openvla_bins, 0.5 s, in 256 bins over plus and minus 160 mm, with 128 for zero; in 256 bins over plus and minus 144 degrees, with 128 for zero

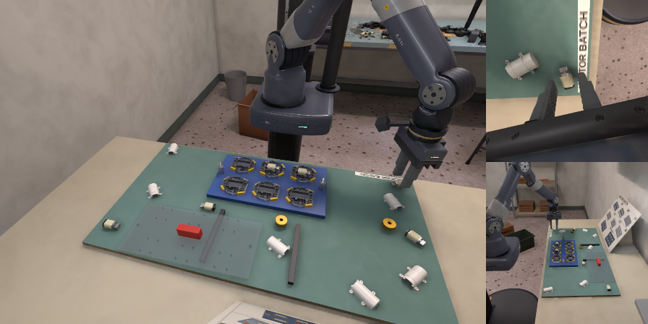R 387 36 628, 3 77 64, 2 -64 77, 32. Base. Camera 476, -3 -77 -63

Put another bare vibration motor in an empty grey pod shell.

128 134 133 128 128 128 75 128 128 128
